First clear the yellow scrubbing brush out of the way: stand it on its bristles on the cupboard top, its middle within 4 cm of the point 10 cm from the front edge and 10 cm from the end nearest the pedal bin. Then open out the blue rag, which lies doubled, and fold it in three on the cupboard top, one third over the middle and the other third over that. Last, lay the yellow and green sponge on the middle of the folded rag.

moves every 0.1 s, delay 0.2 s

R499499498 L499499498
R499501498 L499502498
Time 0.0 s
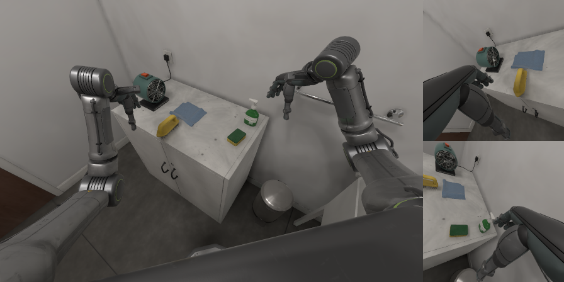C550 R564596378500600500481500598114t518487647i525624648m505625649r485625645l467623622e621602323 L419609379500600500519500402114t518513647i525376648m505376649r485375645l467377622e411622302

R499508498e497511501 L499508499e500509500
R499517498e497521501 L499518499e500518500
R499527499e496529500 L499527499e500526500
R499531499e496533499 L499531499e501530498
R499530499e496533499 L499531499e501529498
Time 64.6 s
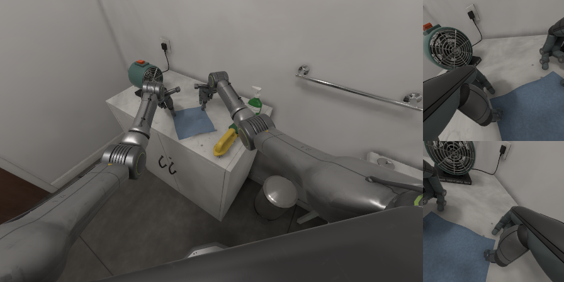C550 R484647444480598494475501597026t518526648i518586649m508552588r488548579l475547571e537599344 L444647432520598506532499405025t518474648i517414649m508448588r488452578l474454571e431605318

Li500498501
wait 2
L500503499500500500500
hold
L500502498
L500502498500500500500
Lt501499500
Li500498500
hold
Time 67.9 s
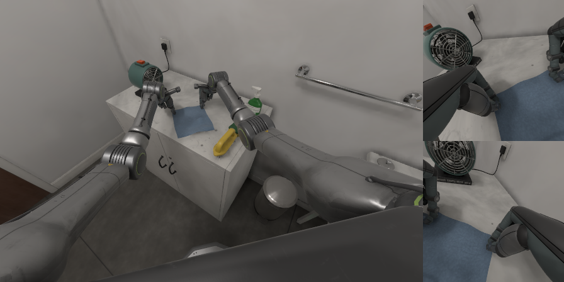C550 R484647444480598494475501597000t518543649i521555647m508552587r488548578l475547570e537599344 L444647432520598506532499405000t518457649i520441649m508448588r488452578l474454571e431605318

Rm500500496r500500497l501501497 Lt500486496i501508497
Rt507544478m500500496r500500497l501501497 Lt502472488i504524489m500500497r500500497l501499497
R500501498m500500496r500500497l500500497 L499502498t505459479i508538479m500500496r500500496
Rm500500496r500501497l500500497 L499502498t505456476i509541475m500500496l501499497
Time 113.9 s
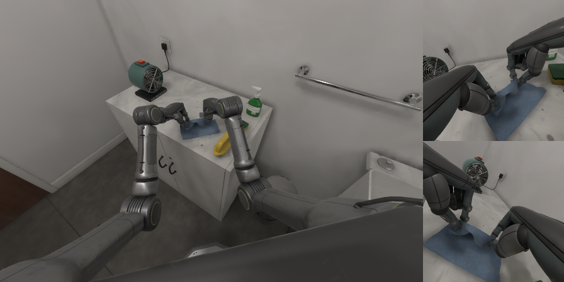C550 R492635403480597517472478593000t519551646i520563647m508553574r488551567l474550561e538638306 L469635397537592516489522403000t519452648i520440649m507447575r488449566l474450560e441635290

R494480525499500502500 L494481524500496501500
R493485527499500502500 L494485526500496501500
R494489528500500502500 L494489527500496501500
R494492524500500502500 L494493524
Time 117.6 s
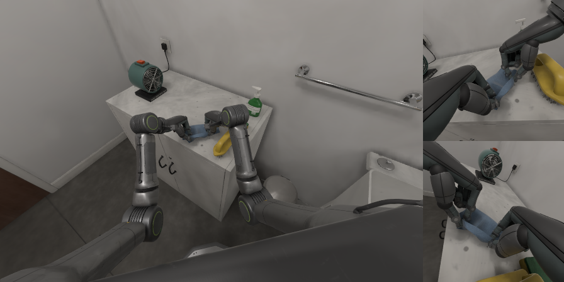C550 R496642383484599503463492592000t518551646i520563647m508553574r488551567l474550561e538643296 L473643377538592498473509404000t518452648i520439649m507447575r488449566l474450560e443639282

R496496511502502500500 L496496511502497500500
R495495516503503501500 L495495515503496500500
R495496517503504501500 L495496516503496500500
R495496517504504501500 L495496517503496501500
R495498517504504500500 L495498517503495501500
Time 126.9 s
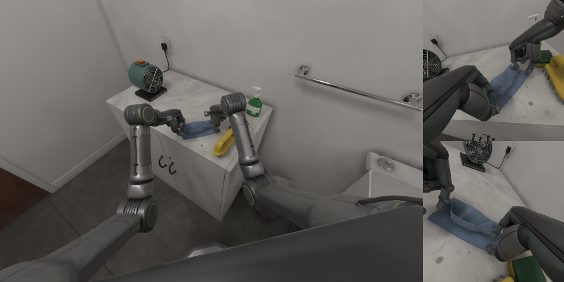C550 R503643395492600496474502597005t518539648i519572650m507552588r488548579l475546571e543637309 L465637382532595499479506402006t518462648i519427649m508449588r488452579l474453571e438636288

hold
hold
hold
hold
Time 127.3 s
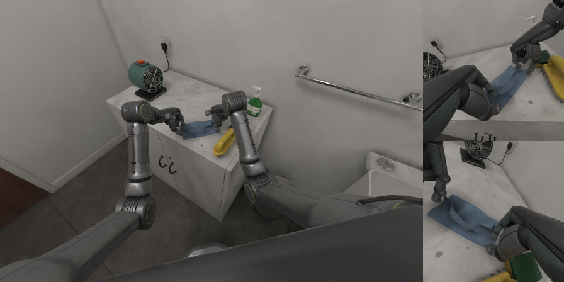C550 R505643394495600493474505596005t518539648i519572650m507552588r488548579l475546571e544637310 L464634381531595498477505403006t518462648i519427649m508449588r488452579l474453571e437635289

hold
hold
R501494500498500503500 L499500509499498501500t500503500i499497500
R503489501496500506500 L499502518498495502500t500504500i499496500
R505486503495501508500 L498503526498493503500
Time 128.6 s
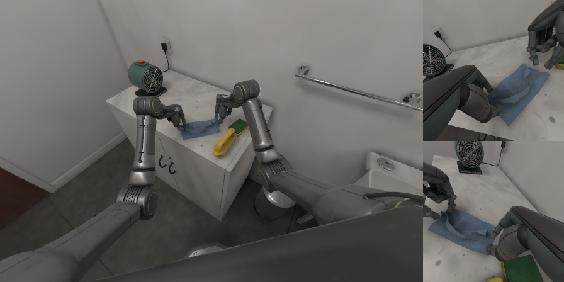C550 R506637398475595481474512596005t518539648i519572650m507552588r488548579l475546571e557631320 L463641393526596497489500401011t518465648i518424649m508448588r488452579l474453571e438630295

hold
R499498500500500501500
hold
hold
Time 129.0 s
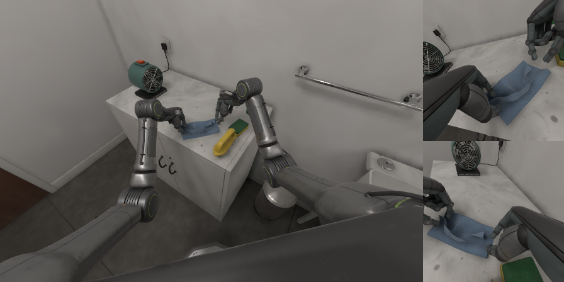C550 R507637401470593478474514596005t518539648i519572650m507552588r488548579l475546571e561629323 L463644393526596497489500401011t518465648i518424649m508448588r488452579l474453571e439631294

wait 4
R499500498
hold
hold
R499499499
hold
hold
L499501499t500497500i500502500
L499502499t500495500i500503500
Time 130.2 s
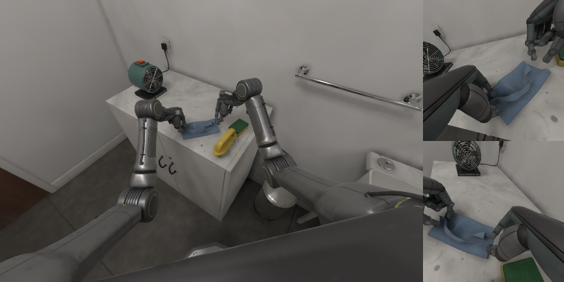C550 R507637401470593478474514596005t518539648i519572650m507552588r488548579l475546571e561629323 L463644393526596497489500401011t518465648i518424649m508448588r488452579l474453571e439631294

Li500504500
Lt500496500i500504500
L500499498t500496500i500504500
Lt500496500i500504500
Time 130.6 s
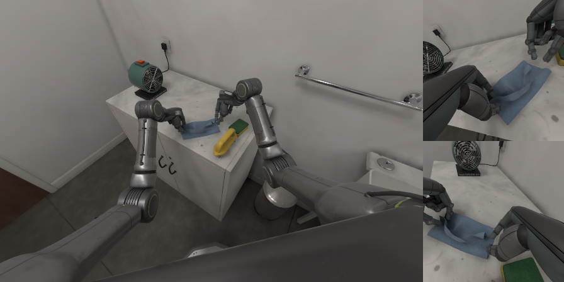C550 R507637401470593478474514596005t518539648i519572650m507552588r488548579l475546571e561629323 L463645393526596497489500401005t518461648i518427649m508448588r488452579l474453571e439632294

Lt500496500i501504500
Lt500496500i501504500
Lt500496500i501504500
Lt500496500i500504500
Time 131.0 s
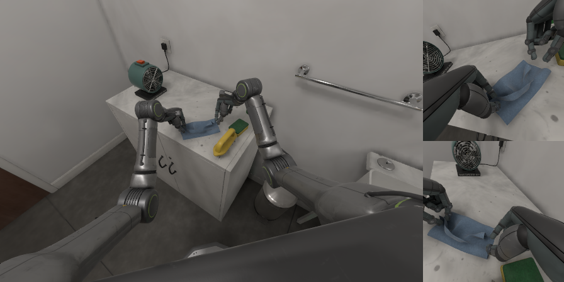C550 R506637401470593478474514596005t518539648i519572650m507552588r488548579l475546571e561629323 L463645393526596497489500401000t518456648i519432649m508448588r488452579l474453571e439632294

Lt500496500i500504500
Lt500496500i500505500
Lt500495500i501505500
Lt500494500i501506499
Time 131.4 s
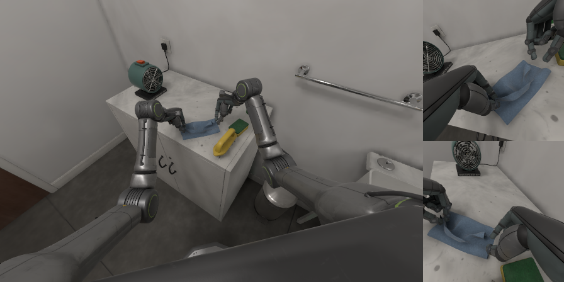C550 R506637401470593478474514596005t518539648i519572650m507552588r488548579l475546571e561629323 L463645393526596497489500401000t518453648i519436650m508448588r488452579l474453571e439632294

Lt500494498
Lt502478492i504521492m500500498r500500498l501500498
Lt504464483i507536482m500500496r500500496l501500497
L500494495501501499500t506457477i508543475
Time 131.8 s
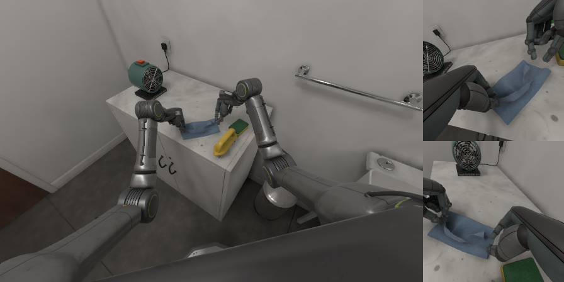C550 R506637401470593478474514596005t518539648i519572650m507552588r488548579l475546571e561629323 L463645393526596497489500401000t518452649i520437650m508448588r488452579l474453571e439632294

L500489490503502497500m500500496r500500497l501499497
L500487486504504496500t507459478i508541476m500500496r500500497l501499497
L500489482504504496500m500500496r500500497
L501494481504504496500m500500496r500500497l500500497
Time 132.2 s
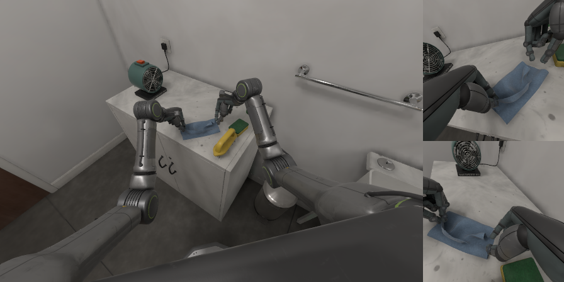C550 R506637401470593478474514596005t518539648i519572650m507552588r488548579l475546571e561629322 L463643392528596499488502401000t515449648i520439649m508448583r488452574l475453567e439632293

L501499480504504495500m500500496r500499497
L501505482504504495500m500500496r500499497l500500497
L501507484503504496500m500499497r499499497l500499498
L500506489r499499497
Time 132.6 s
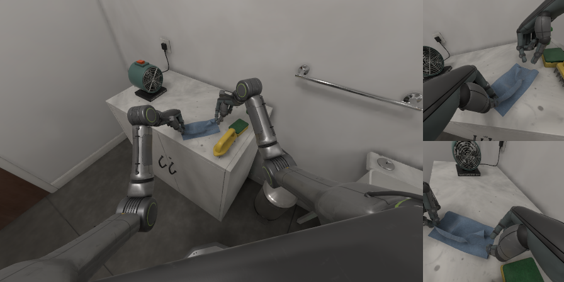C550 R507637401470593478474514596005t518539648i519572650m507552588r488548579l475546571e561629323 L464641386532595502484508402000t514449648i520439649m508448578r489451570l475453563e438636288

Lm500498499l500499499
Lm500499499r500498498l500499499
L500499499500500499500l500499499
hold
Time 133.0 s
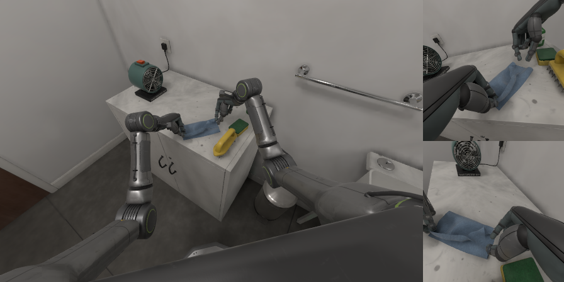C550 R507637401470593478474514596005t518539648i519572650m507552588r488548579l475546571e561629323 L464643383535594503481510402000t514449648i520439649m508446575r488450567l474451561e438639284

hold
hold
R490498494505498499500
R481498490510496497500
R472498486514494496500
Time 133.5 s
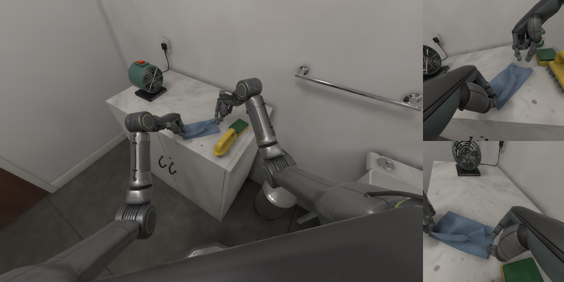C550 R506637401470593478474514596005t518539648i519572650m507552588r488548579l475546571e561629323 L464643383536593503481510402000t514449648i520439649m508446575r488449566l474450560e437639284

R469498485516494495500
R469500484517493496500
R471503485517493496500
R478509488514494496500
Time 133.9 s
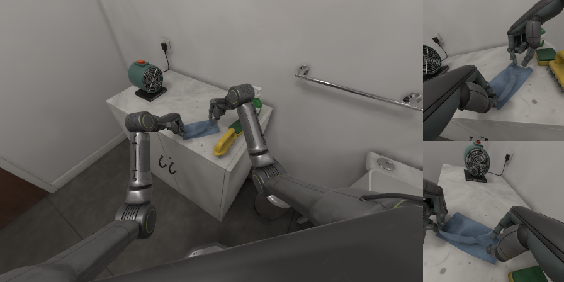C550 R498637397476597492468500595005t518539648i519572650m507552588r488548579l475546571e552633317 L464643383536593503481510402000t514449648i520439649m508446575r488449566l474450560e438639284

R486513492511496497500
R494515496
R499514498
R502512501
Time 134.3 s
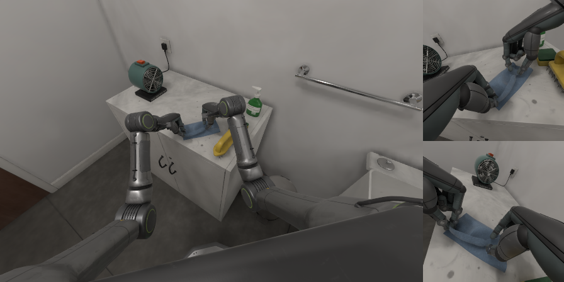C550 R491640395480598505462487592005t518539648i519572650m507552588r488548579l475546571e541639306 L464643383536593503481510402000t514449648i520439649m508446575r488449566l474450560e438639284

R504510502
R506507504
R507504505
R508501506
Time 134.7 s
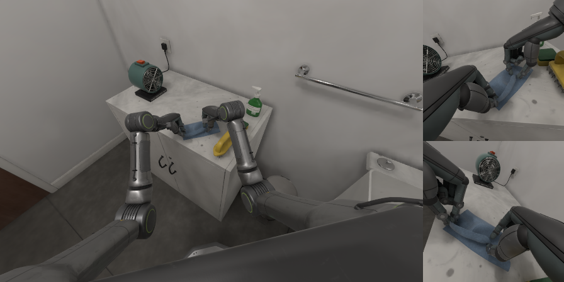C550 R492644395480598506462486591005t518539648i519572650m507552588r488548579l475546571e541641303 L464643383536593503481510402000t514449648i520439649m508446575r488449566l474450560e438639284

R507500506
R505499504
Ri500501500
hold
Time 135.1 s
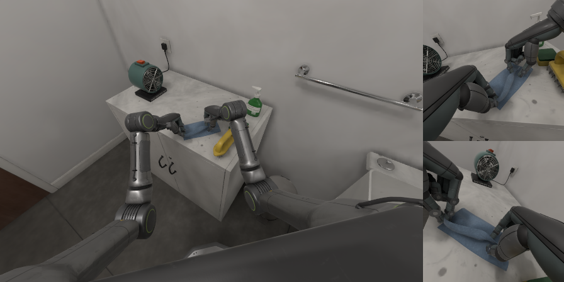C550 R494645398480598506462486591005t518539648i519572649m507552588r488548579l475546571e544640304 L464643383536593503481510402000t514449648i520439649m508446575r488449566l474450560e437639284

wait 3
R501499499
hold
hold
Rt500503500i500496500
R501498499t500505500i500495500
Ri500494500
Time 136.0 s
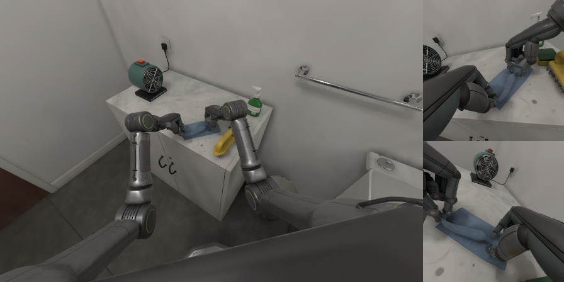C550 R495645398480598506462486591006t518539648i519573649m507552588r488548579l475546571e545640305 L464643383536593503481510402000t514449648i520439649m508446575r488449566l474450560e438639284

Rt500504500i501494500
R500499499t500504500i501494500
Rt500504500i501494499
Rt500505500i501494499
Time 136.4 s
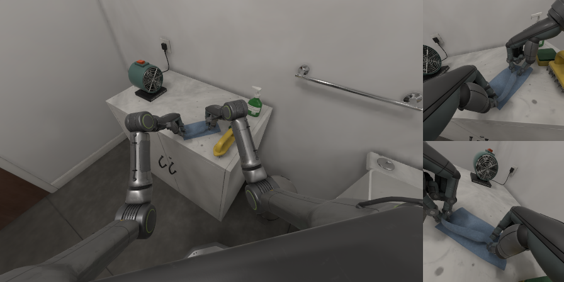C550 R495645398480598506462486591000t518545648i519565650m507552588r488548579l475546571e545640305 L464643383536593503481510402000t514449648i520439649m508446575r488449566l474450560e438639284

Rt501506500i501494499
Rt501507499
Rt501509497i501491497
Rt502525490i504475490m500500497r500500497l500500498
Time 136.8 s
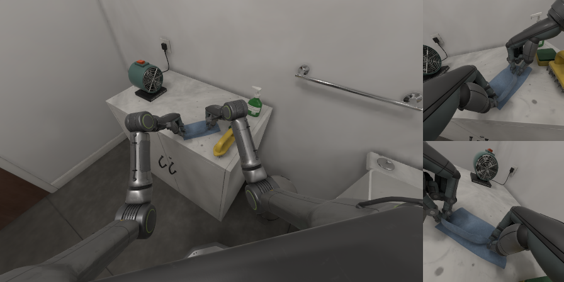C550 R495645398480598506462486591000t518546649i520564650m507552588r488548579l475546571e545640305 L464643383536593503481510402000t514449648i520439649m508446575r488449566l474450560e438639284

Rt505538481i508462480m500500496r500500496l501500497
Rt506543478i509458476m500500496
R501499499m500500496r500500496l501501497
R502499499m500500496l501501497
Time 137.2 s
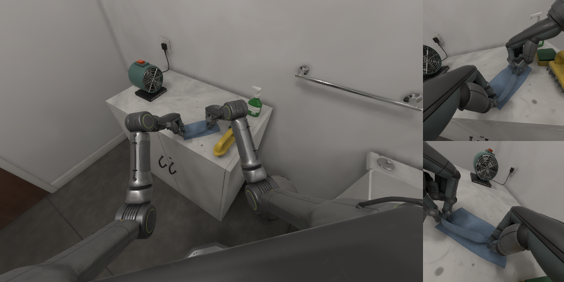C550 R495645398480598506462486591000t517547649i520562650m507552585r488548576l475547568e545640305 L464643383536593503481510402000t514449648i520439649m508446575r488449566l474450560e438639284

R503499500m500500496r500500497l501501497
R504499500m500500496r500501497l500500497
R504499500m500500496r500501497
R503499500m500500497r500501497l500500497
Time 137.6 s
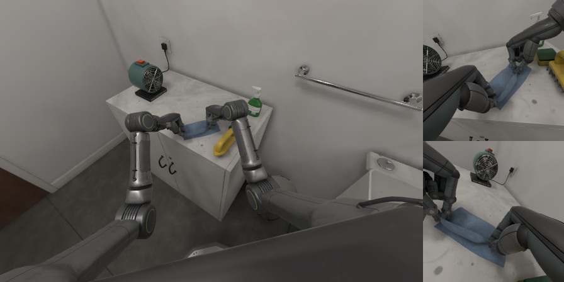C550 R496645398480598506462486591000t515550648i520561649m507552580r488548572l475548565e546640305 L464643383536593503481510402000t514449648i520439649m508446575r488449566l474450560e438639284

R502499500m500501497r500501497l500501498
hold
Rm500501498r499501498l500501499
Rr499502499l500501499
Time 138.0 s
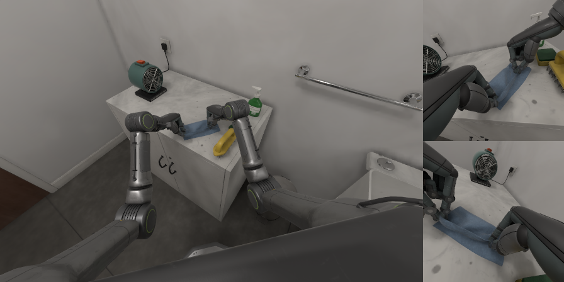C550 R497645398480598506462486591000t515550648i520561649m507553576r489549568l474548562e547640305 L464643383536593503481510402000t514449648i520439649m508446575r488449566l474450560e438639284

Rl500501499
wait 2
R501493499500501499500 L501499499501500500500
R502488499500502498500 L502499500
R504485497499502497500 L503499500501501500500
R505487495498503497500 L504498500
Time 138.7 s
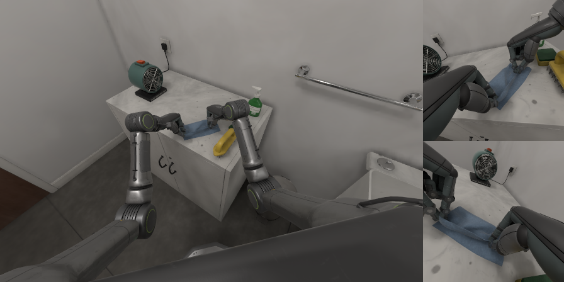C550 R497645399480598506462486591000t515550648i520561649m507553574r488551567l474550560e547640306 L464643383536593503481510402000t514449648i520439649m508446575r488449566l474450560e438639284

R507492492498503497500 L505498500
R508496490499503498500 L505498500500501500500
R508502489499503498500 L505498500
R507505490499503498500 L504498500
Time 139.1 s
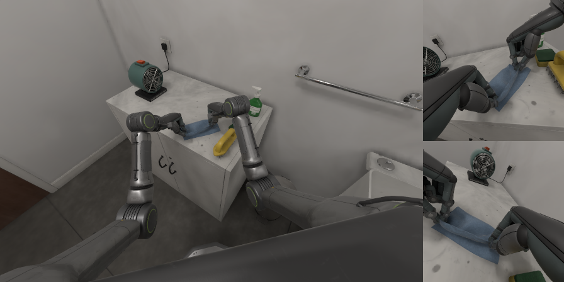C550 R499641398483598506464489593000t515550648i520561649m507553574r488551567l474550560e546639307 L466643384536593503480511403000t514449648i520439649m508446575r488449566l474450560e439639284

R505505493
Rt508539479
R501500498499500499500
hold
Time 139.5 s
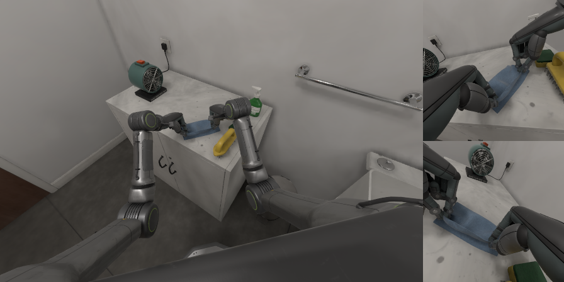C550 R501642395485599505467490594000t515550648i520561649m507553574r488551567l474550560e546641305 L467643384535593503480511403000t514449648i520439649m508446575r488449566l474450560e440638285

hold
hold
R499500499t508535482i507463480m500500501l500500501 L499499500t508464482i507536480m500500501r500500501l500500501
R498500500t506517492i504481491m500499506r500500503l500500503 L498500502t506482492i503518492m500501506r500503503l501501504
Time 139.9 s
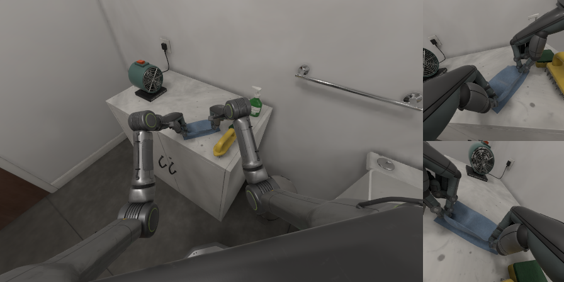C550 R501642394486599504467491594000t514551647i520561649m507553574r488551567l474550560e546640305 L467643384535593503480511403000t514449648i520439649m508446575r488449566l474450560e440638285

R497500500t504496499i499505500m500498509r500497510l501498508 L497500503t504504498i499497498m500502510r500502506l501503509
R497500501t504488501i499511500m500500508r500498507l501497508 L497500502t504512500i499487500m500499509r500502510l501502505
Rt505488502i499513500m500500504 Lt504513501i498486500m500500507
R499499499t503490501i499510500m500500503r500500502l501499503 L499499500t503511501i499489501m500501504r500500505l500500502
Rt500497500i499504500m500500503r500500502 Lt500503500i499498500m500501503r500500502
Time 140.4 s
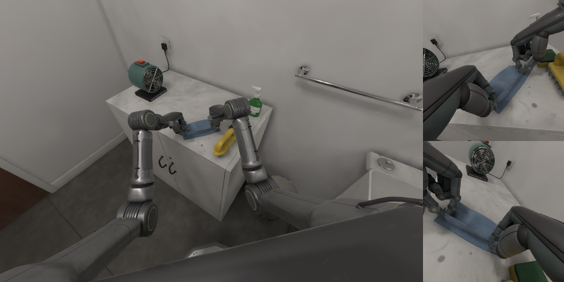C550 R501643395486599504467492594000t516546647i519565649m507552583r488548575l474547568e545640305 L466643385535593503480511403000t516454647i519435648m508448584r488452573l474453568e439638285

Rt499501500i499500500r500500502 Lt500499500i500501500
Ri500499500m500500502r500500502 Li500502500l501500502
Rt500501500m500500502
Ri500499500r500499501
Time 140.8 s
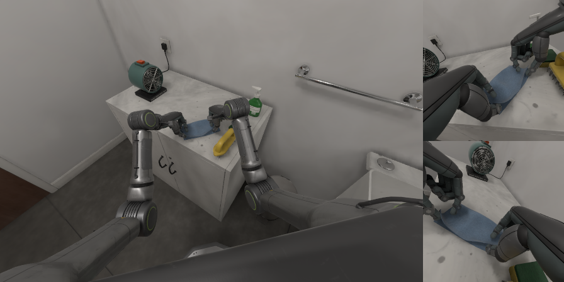C550 R500643395486599504467492594007t518538648i518574649m507552587r488549577l475546571e545640305 L466643385536593503480511403007t518462648i518426649m508448589r488452578l474453569e438638285

Rm500500501
R501495496 L500496495500501501500
R503488492499500499500 L500491488499502501500
R505480490498501499500 L498484485498502501500
R505474493498501498500 L496477486498502502500
R505473496498500498500 L493475490498502502500
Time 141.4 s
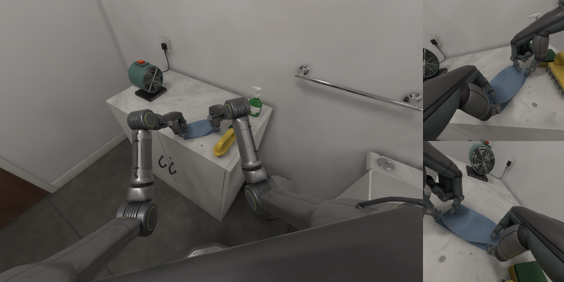C550 R501642394486599504467492594006t518539648i518573649m508552589r488548578l475546571e545640305 L466642384535594502479510403006t518462648i518427649m508448589r488452579l475453571e438638285

R504475499497500498500 L493476494498502502500
R503481499 L494482496498502501500
hold
hold
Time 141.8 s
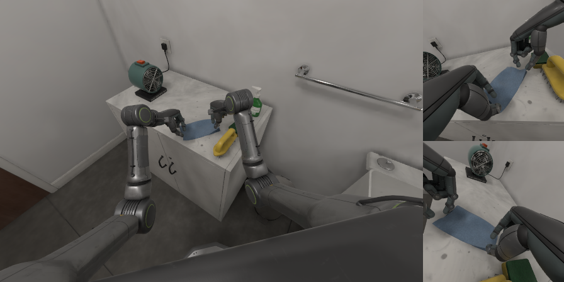C550 R503634392488599502467495594006t518539648i518573649m508552589r488548578l475546571e545637310 L464635381533594500477508403006t518462648i518427649m508448589r488452579l475453571e436636288

hold
L500498499
hold
R500498500 L498497499
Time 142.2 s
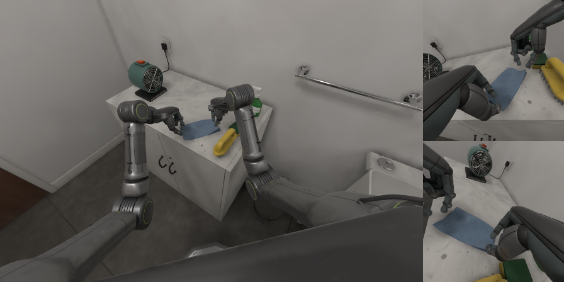C550 R503631392489599500468496595006t518539648i518573649m508552589r488548578l475546571e546636312 L463633380533594498475507403006t518462648i518427649m508448589r488452579l475453571e435635289

R504493503500497499500 L493490497500499501500
R509487507501494499500 L486481494500498502500
R515482511501490498500 L476471491500497503500
R519480513501488497500 L468465488500497504500
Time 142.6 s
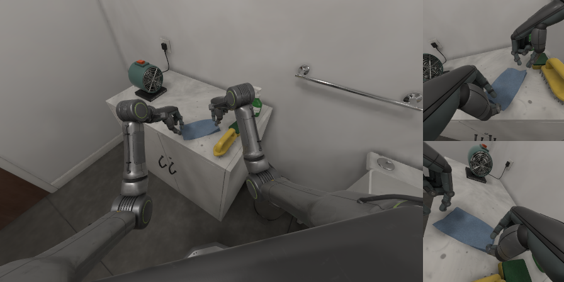C550 R504630393489599500466496594006t518539648i518573649m508552589r488548578l475546571e546635313 L462631380532595498476507403006t518462648i518427649m508448589r488452579l475453571e434635290

R523479513501487497500 L460467485500497505500
R526481511501486497500 L453471483500496505500
R531487507500485497500 L448478481499496505500
R534494503501484497500 L446481481499496504500
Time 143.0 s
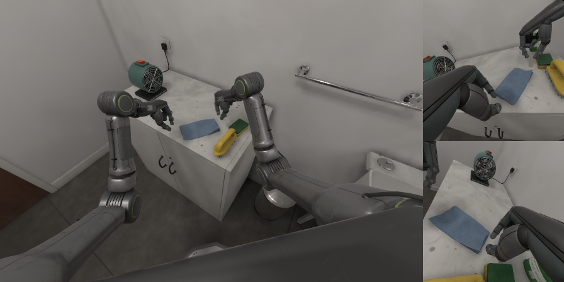C550 R510624397493600500454497588006t518539648i518573649m508552589r488548578l475546571e556630321 L451621376528596500479506402006t518462648i518427649m508448589r488452579l475453571e425632293

R535501499501485497500 L446484481499496505500
R535506496501486497500 L446485481500496505500
R532507495500488497500 L450486482500497504500
R528507495500489498500 L454487484499497504500
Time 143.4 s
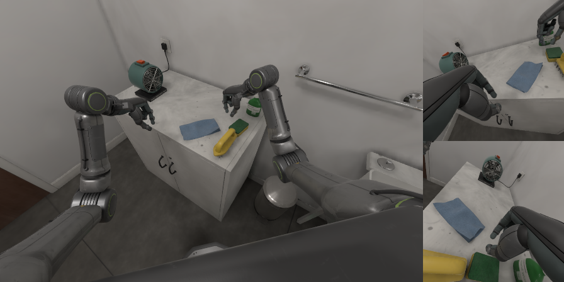C550 R522623398497600500438498579006t518539648i518573649m508552589r488548578l475546571e571625326 L433615370523597501484505401006t518462648i518427649m508448589r488452579l475453571e406629293

R522506495500491498500 L465490487499498503500
R516505496500494499500 L475493491
R510502498 L487496495500499501500
R505501499500498500500
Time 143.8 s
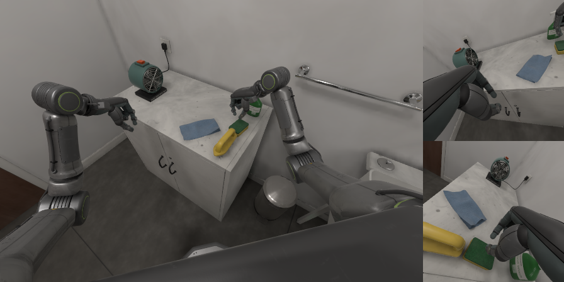C550 R531625397499600500429500571006t518539648i518573649m508552589r488548578l475546571e583624325 L418611366518598501487504401006t518462648i518427649m508448589r488452579l475453571e388624289

R502500499
hold
hold
L500499498
